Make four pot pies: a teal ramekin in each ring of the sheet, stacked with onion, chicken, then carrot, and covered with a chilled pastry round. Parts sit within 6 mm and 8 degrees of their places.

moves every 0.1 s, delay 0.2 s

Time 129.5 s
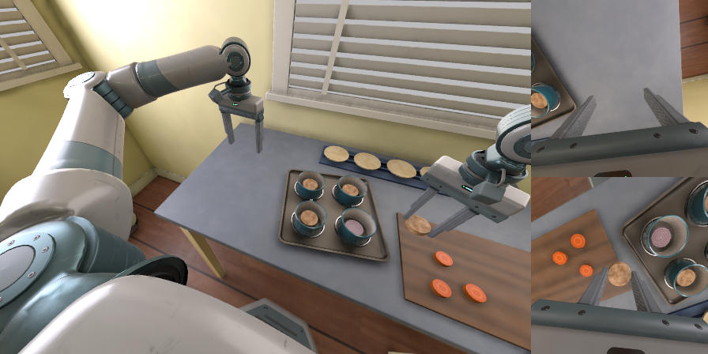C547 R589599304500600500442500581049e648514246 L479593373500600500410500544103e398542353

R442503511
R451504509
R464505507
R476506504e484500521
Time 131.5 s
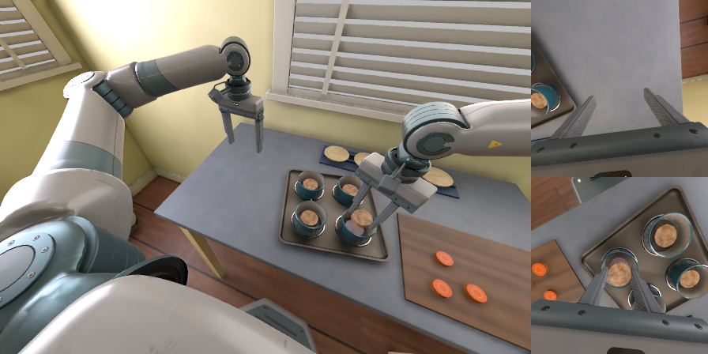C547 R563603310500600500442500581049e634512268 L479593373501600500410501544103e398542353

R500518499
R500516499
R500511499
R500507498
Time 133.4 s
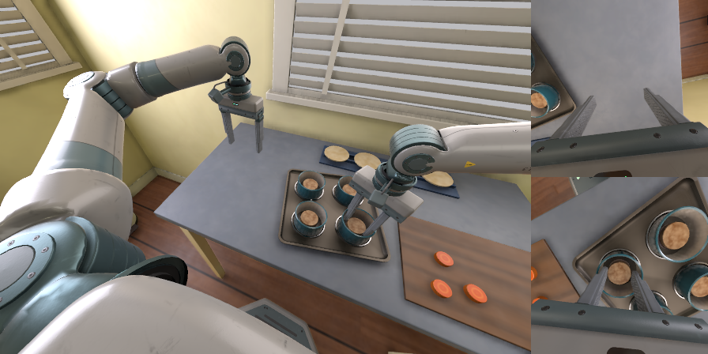C547 R563610309500600500441500581051e634516270 L479593373501600500410501544103e398542352

R523452489
R539465483500500500497
R553488477
R560508474e536518447
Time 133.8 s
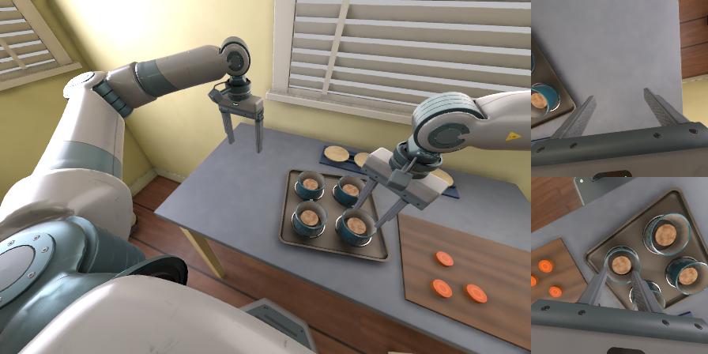C547 R568595308500600500441500581051e638508259 L479593373501600500410501544103e398542352

R562522473e535525447
R561526473e531528447
R561526473e528529445
R560526474e524529445
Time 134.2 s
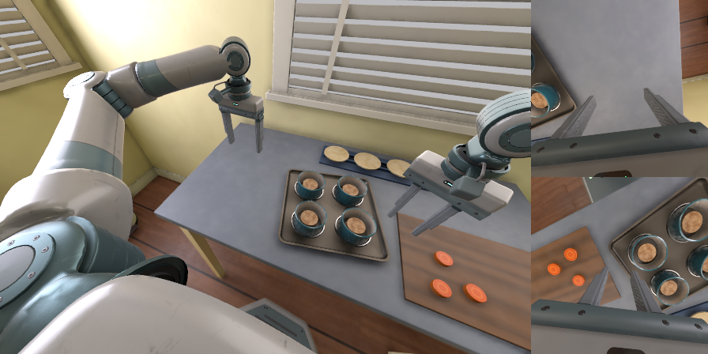C547 R587597300499600500441500581048e650515240 L479593373501600500410501544103e398542353

R554524476e518526452
R546523480e513523461
R533519485e508517473
R521515490
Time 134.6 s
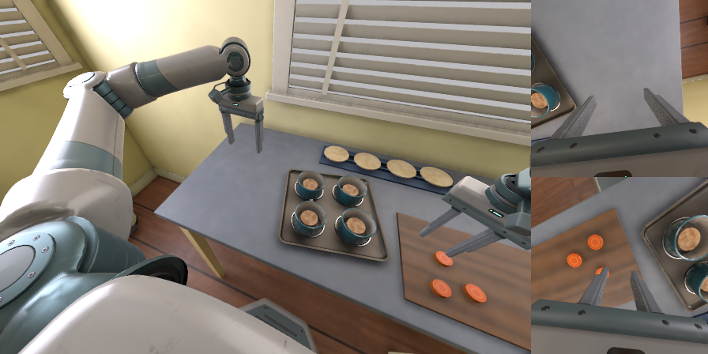C547 R607606292499600500441499581048e658525223 L479593374501600500410500544103e398542353

R510508495
hold
hold
hold
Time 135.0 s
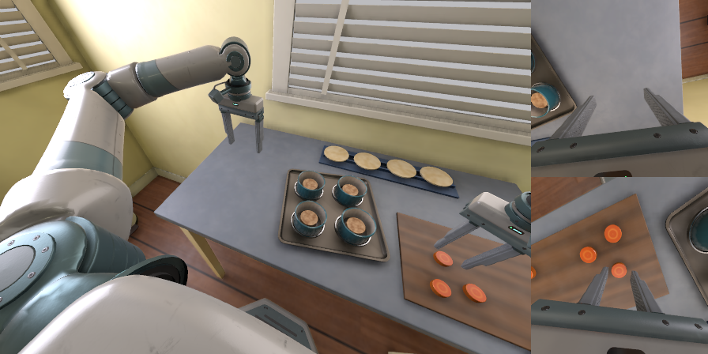C547 R615611289499600500441500581048e659527218 L479593374500600500410500544103e398542353

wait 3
R499499499
hold
hold
R499508500
R499517500
R499520500
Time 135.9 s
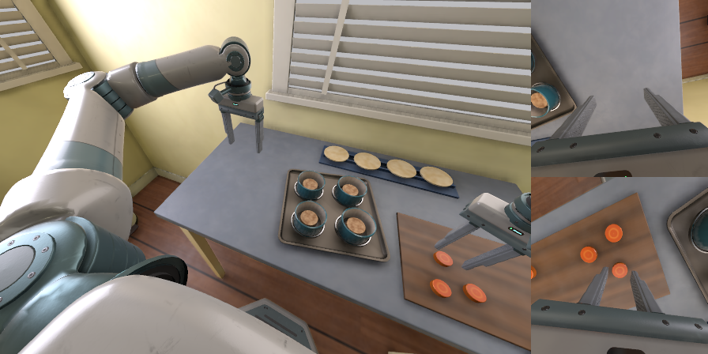C547 R615611289500600500441500581048e659528218 L479593374500600500410500544103e398542353

R499516499
R500510499
R499505499
R500502499
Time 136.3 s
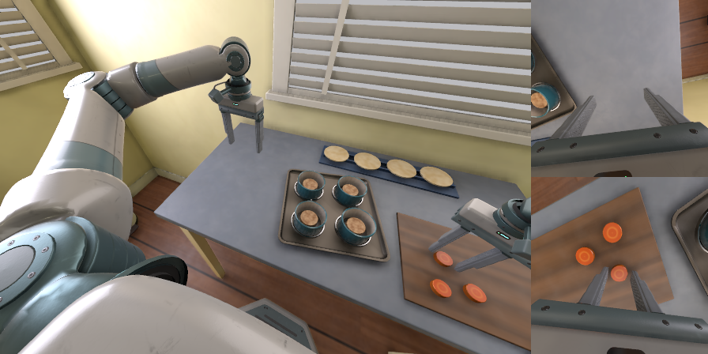C547 R615617289500600500441500581048e659531219 L479593374500600500410500544103e398542353

hold
hold
R499500499500500500486
hold
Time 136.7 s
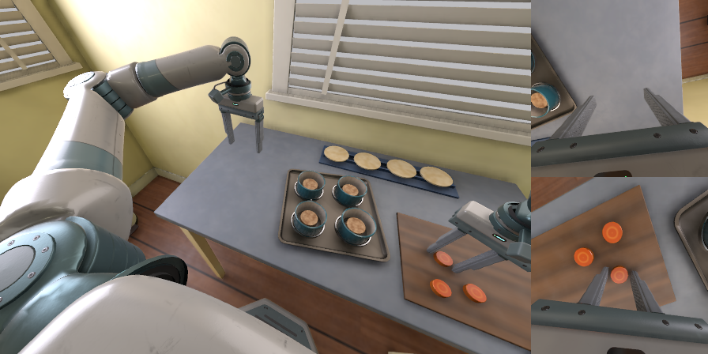C547 R615619289500600500441500581048e660531219 L479593374500600500410500544103e398542353

hold
hold
R500493499
R500483499
R498469501e498485498
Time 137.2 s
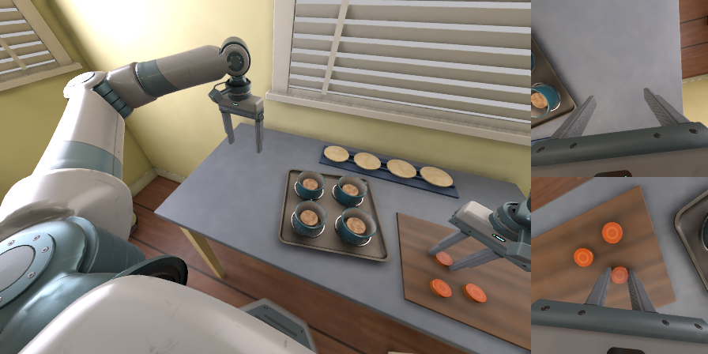C547 R615619289500600500441500581036e660531220 L479593374500600500410500544103e398542353

R495457502e496478500
R487451509e493473511
R477452517e489470525
R465463527
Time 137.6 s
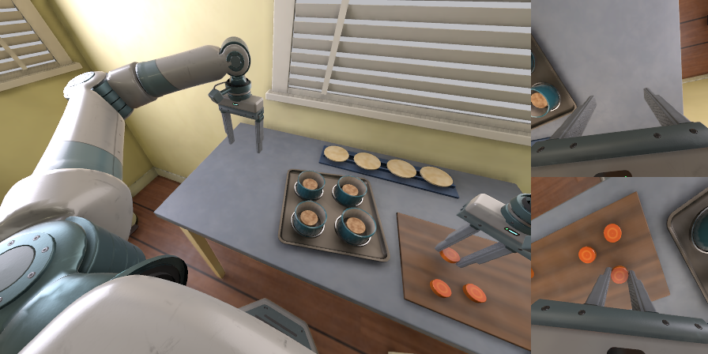C547 R614608290500600500441500581036e658525219 L479593374500600500410500544103e398542353

R456479533
R450492537
R448500538e475487564
R447501539e471488564
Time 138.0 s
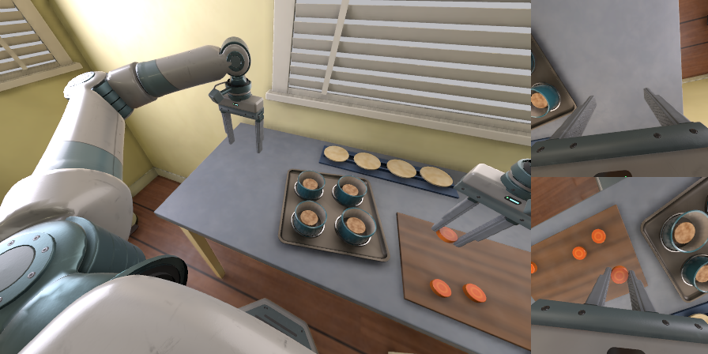C547 R602597299500600500441500581036e653516235 L479593374500600500410500544103e398542353

R447502538e469491561
R448502538e466494559
R448503539e464497557
R448502539e461498555
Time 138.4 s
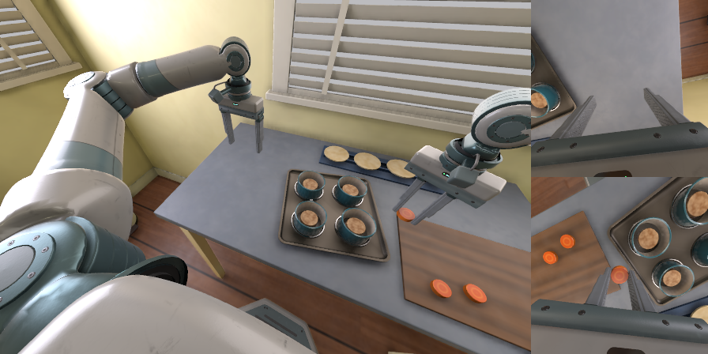C547 R584597312500600499441501581036e642512257 L479593373500600500410500544103e398542353

R448502539e459499552
R448502538
R449502538
R449502538
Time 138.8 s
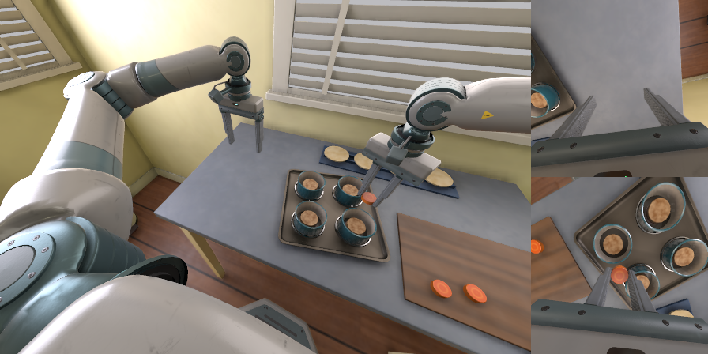C547 R566598326500600499441501581036e627511275 L479593373500600500410500544103e398542352

R449503538
R452505536
R457506532e457509532
R467509524e466508524
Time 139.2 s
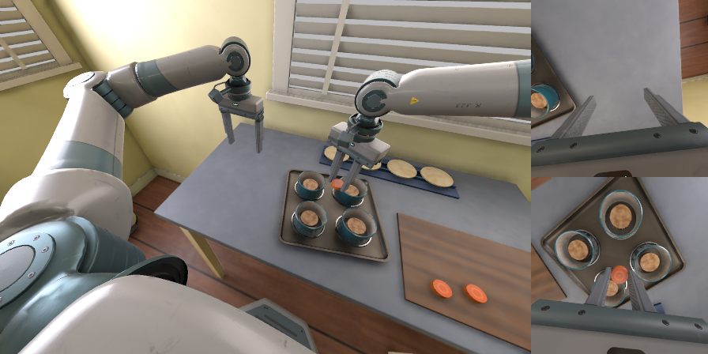C547 R550599337500600499441501581036e615513286 L479593373500600500410500544103e398542352

R479510515
R489509508
hold
hold
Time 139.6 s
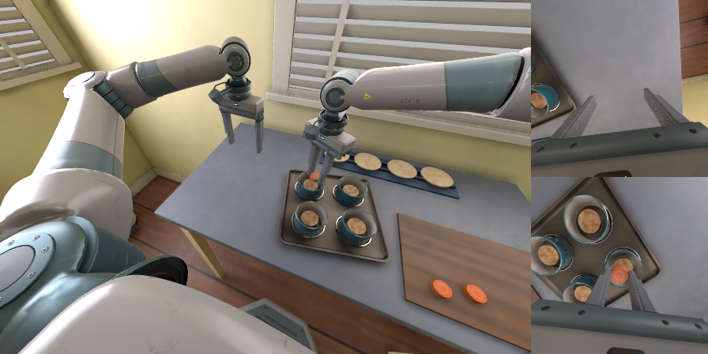C547 R537603347500600499441501581036e602516296 L479593373501600500410501544103e399542352

hold
hold
hold
hold
R502499498
